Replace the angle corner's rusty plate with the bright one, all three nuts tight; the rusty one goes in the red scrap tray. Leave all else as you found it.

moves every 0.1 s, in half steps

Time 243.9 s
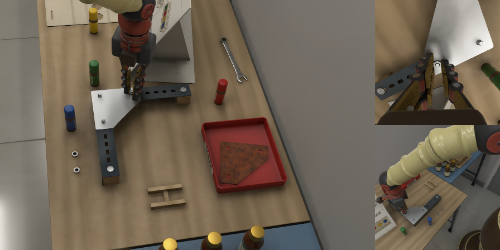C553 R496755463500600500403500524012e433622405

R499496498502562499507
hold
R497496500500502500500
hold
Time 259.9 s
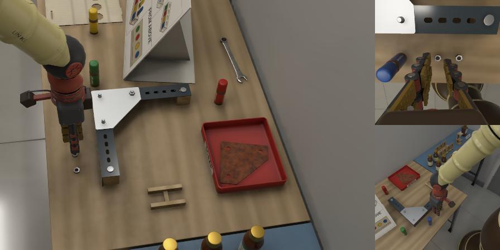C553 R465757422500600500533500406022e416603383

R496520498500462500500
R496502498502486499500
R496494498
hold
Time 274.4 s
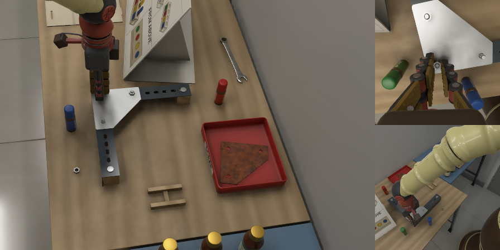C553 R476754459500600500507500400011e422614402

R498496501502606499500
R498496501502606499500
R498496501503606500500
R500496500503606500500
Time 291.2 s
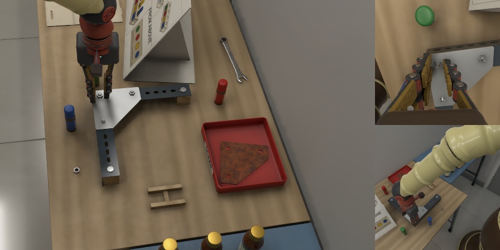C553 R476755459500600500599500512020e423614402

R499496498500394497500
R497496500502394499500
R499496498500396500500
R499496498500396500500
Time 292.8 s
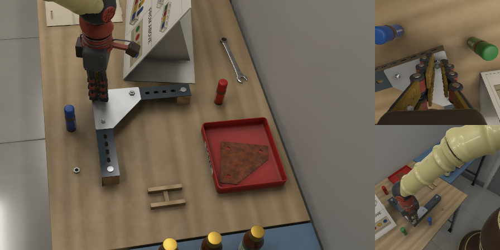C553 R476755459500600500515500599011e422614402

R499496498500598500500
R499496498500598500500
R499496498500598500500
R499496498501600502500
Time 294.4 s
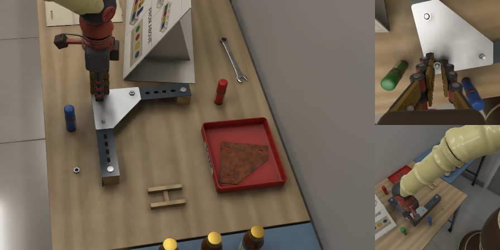C553 R476755459500600499497499400011e422614403

R498494501502598499500
R500494500502600499500
R500494500502600499500
R500494500503592500500
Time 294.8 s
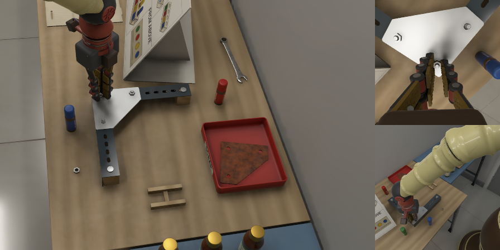C553 R476755459500600499430499428011e422614403

R500494500503558500500
R500494500502522499500
hold
hold
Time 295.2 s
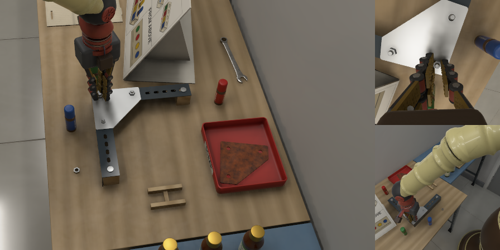C553 R476755459500600500414500448011e422614402

R500494500500502500511
hold
hold
hold
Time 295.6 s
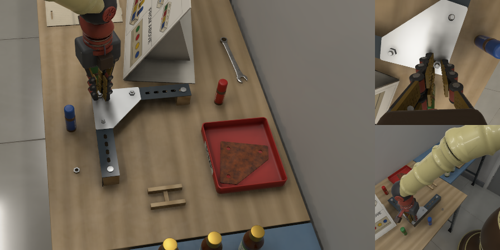C553 R476755459499600500414499449013e423614403

hold
hold
R498496497
R498484497
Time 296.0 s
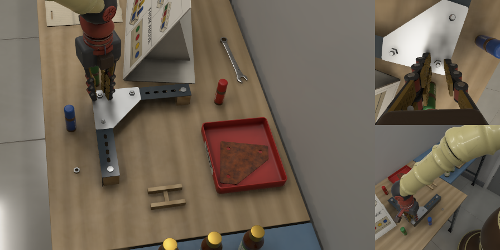C553 R476755459499600500414499449023e423614402

R498468497502496499500
R499452498502476499500
R497446492499454498500
R490452465499446498500
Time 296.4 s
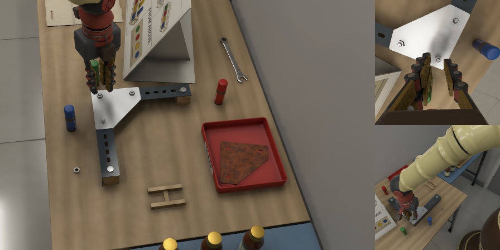C553 R476746458500600500424500435023e420609399

R486462435500448500500
R481476413498452501500
R481490406498454501500
R480498405498454501500
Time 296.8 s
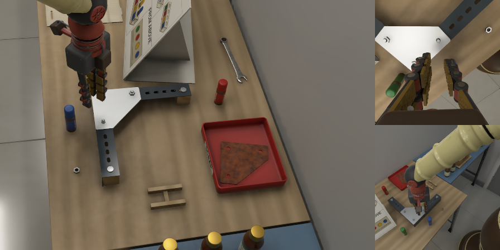C553 R473741442500600501454501411023e415601388

R481498406499456498500
R481498403499456498500
R480498405497456500500
R481514413497456500500
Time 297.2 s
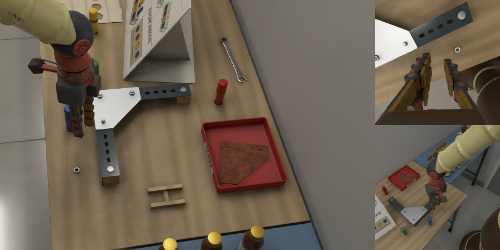C553 R469742421500600501486501401023e410596377

R485532425497456500500
R491558456497450500500
R496576485497444500500
R499568498497442500500
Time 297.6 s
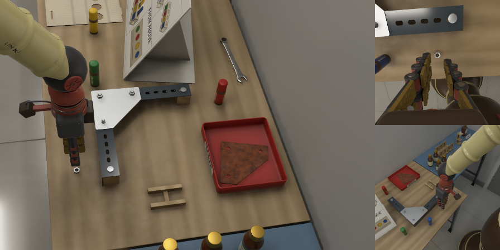C553 R468754411500600500524500403023e415600377

R498546501500446500500
R496518498502468499500
R495502496
R498496497500498497500
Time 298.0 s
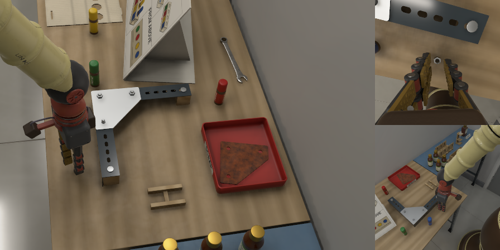C553 R468760411500600500548500412023e418603379

hold
hold
R498510501
R497524500500498500500
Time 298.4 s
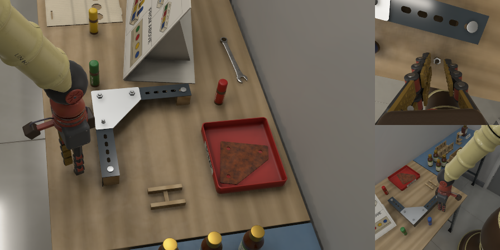C553 R468761411500600500549500413023e419604379

R496524498
R499514498
hold
hold
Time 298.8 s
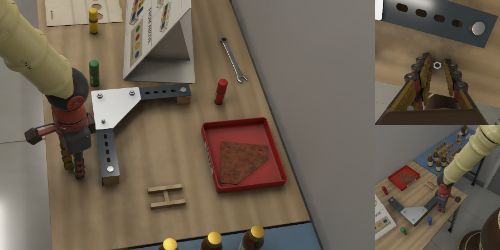C553 R468766411500600500549500413023e421607381

R496496498500500500477
R499498498
hold
R499498498
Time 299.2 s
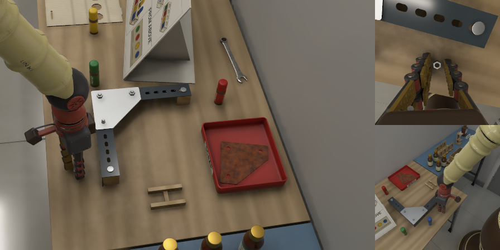C553 R468766411500600500549500413022e421607381

hold
hold
hold
hold
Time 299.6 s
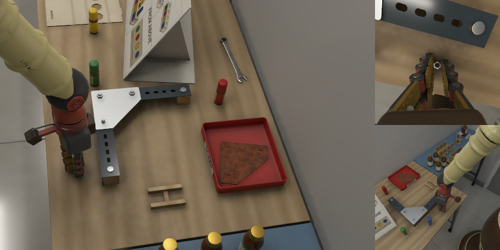C553 R468766411500600500549500413012e421607381

hold
hold
R497486500
R497476500500494500500
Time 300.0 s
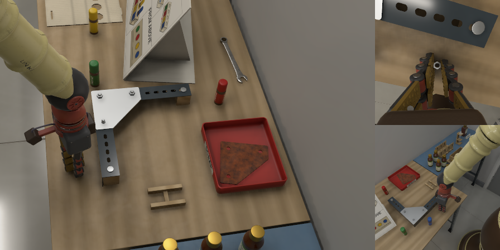C553 R468765411500600500549500413011e421606381

R499462498500460500500
R499454498500422500500
R497446500500404500500
R500446503500402500500
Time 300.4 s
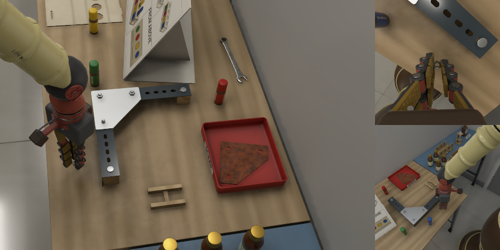C553 R468756411500600500585500447011e416601377

R508454517500400500500
R514466532499398498500
R519482544499396498500
R518494547500394500500
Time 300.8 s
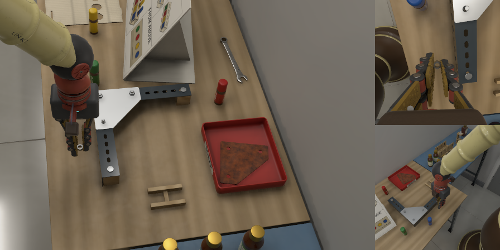C553 R470749416500600500599500511011e414600379

R519496548500396500500
R519496548502396499500
R518496547502396499500
R520496545502396499500
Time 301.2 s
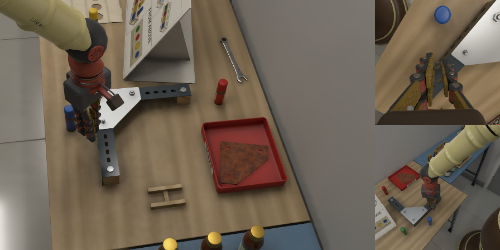C553 R475749428499600500553501585011e418603384

R521496547502396499500
R520498545502398499500
R515504536502398499500
R510510525502406499500
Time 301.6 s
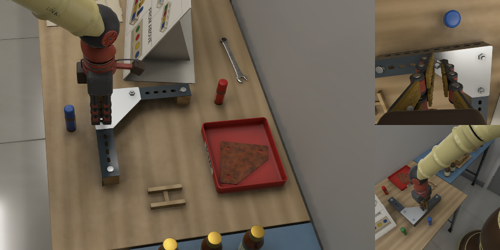C553 R480750438499600500478500598011e422607390

R501506512502442499500
R498500501
hold
hold
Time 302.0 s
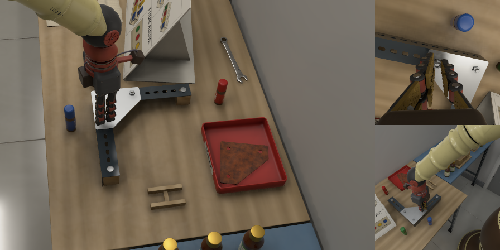C553 R480751440500600500454500589011e422608391

hold
R497500500
R497502500
R498502497
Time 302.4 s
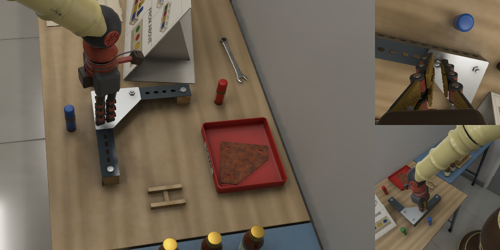C553 R480752440500600500454500589011e423608391

R498502497
R498504497
R497504500
R497504500
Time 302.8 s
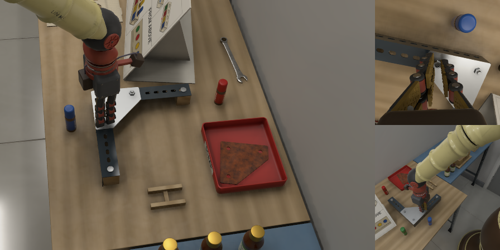C553 R480754439500600500454500589011e423609392

hold
hold
R499500498500542500500
R499500498500586500500
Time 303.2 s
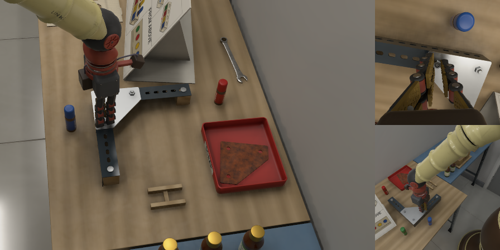C553 R480754439500600500465500594011e423609392

R499500498500602500500
R497500500500604500500
R497498500500604500500
R497498500502604499500
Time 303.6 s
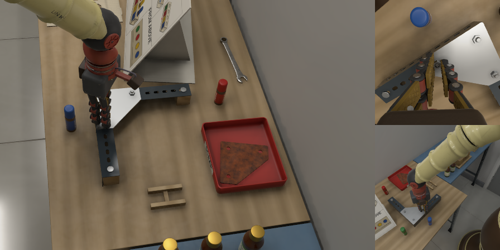C553 R480754439500600500532500595011e423609392

R497498500502604499500
R497498500501604502500
R497498500501602502500
R497498500501602502500
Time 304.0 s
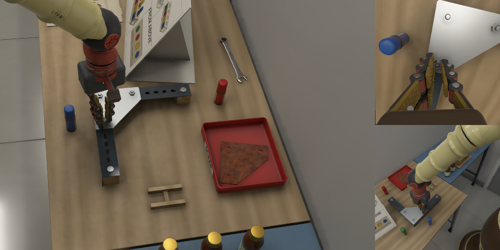C553 R480754439500600500593500536011e423609392

R497498500503604500500
R497498500502604499500
R497498500501604502500
R497498500501604502500
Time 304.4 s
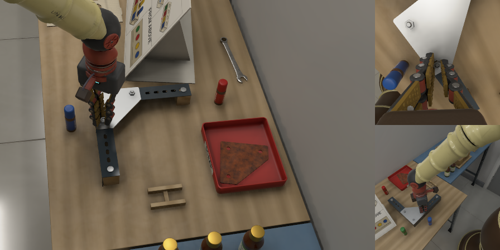C553 R480754439500600500591500459011e423609392

R497498500502604499500
R497498500502602499500
R497498500503602500500
R498498501503604500500
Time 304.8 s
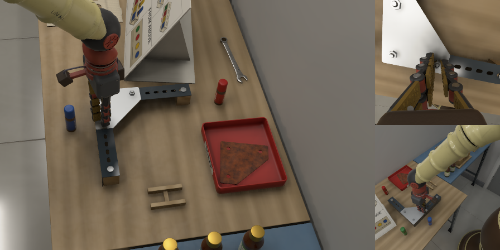C553 R480754439500600499546499411011e423609392

R498498501503604500500
R498498501503602500500
R498498501503602500500
R498498501503604500500
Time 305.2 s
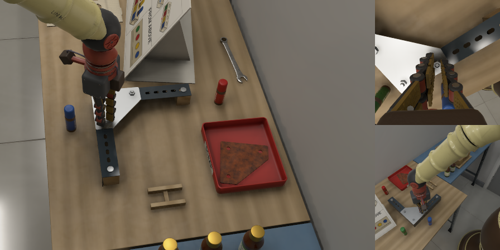C553 R480754439500600500461500408011e423609392

R498498501502604499500
R498498501502604499500
R498498501503604500500
R500498500503602500500
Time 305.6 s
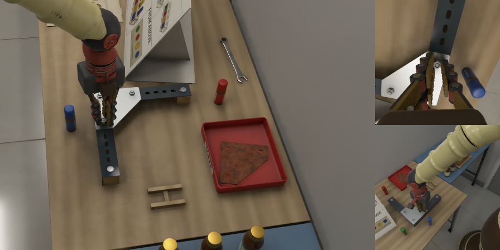C553 R480754439500600500407500463011e423609392

R500498500502602499500
R500498500502604499500
R500498500502604499500
R500498500500596500510
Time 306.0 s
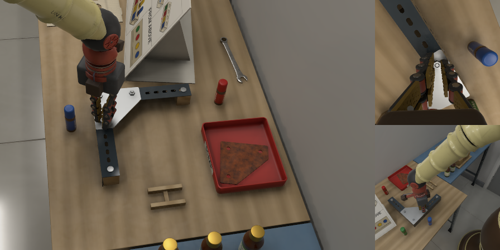C553 R480754439500600500408500539011e423609392

R499498498500560500509
R499498498502522499500
hold
hold
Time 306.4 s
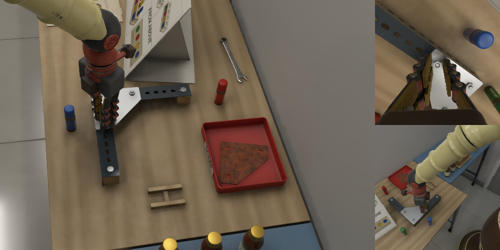C553 R480754439500600500422500562020e423609392

hold
R497494500500492500500
R497496500500456500500
R499496498500416500500
